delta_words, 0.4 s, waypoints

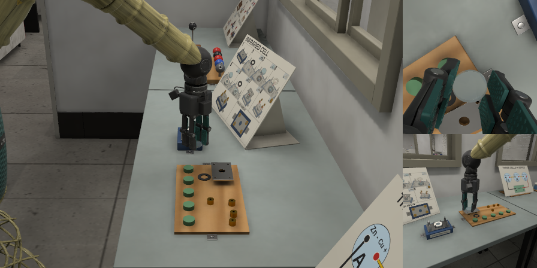R -5 632 1294, 1 100 0, 73 0 68, 35. Camera 728, 1 43 90, 100 -2 0

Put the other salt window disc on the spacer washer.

R left 13 away 120 tipaway 1 ccw 2 close 4
